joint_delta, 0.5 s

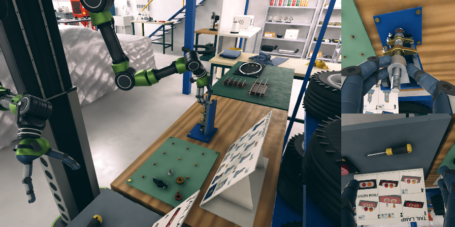R joints 0 -41 137 -44 -68 -70, 335 -290 1079, 57 0 -82, 0 100 0, 126, tips 0 -75 146, 12 74 147, -12 74 147. L joints 26 9 104 -22 -78 -127, 529 459 1086, 22 -7 -97, 25 97 -2, 23, tips 0 21 145, 12 -19 146, -12 -21 147. Torso joints 829. Base. Camera 875 -511 1581, -44 75 -49, 86 51 1

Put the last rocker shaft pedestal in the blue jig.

Rt500500500i500500500m500500500 L500490471496537515505t500503500i500497500m500497500 B500500500
